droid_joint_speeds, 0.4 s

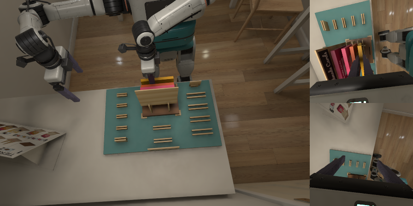R joints 131 78 -107 104 -75 111 -60, 373 -429 263, 0 0 -100, -100 6 0, 128. L joints 132 -12 -113 84 -47 69 -14, 370 -118 206, 8 0 -100, -99 6 -8, 13. Torso joints 376. Base. Camera 761 -97 888, -38 -3 -93, 12 99 -8

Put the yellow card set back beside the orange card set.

[0.00, 0.00, 0.00, 0.00, 0.00, 0.00, 0.00, 0.00, -0.04, -0.01, -0.04, 0.04, -0.04, -0.07, 0.03, 0.93, 0.000, 0.000, 0.000, 0.000]
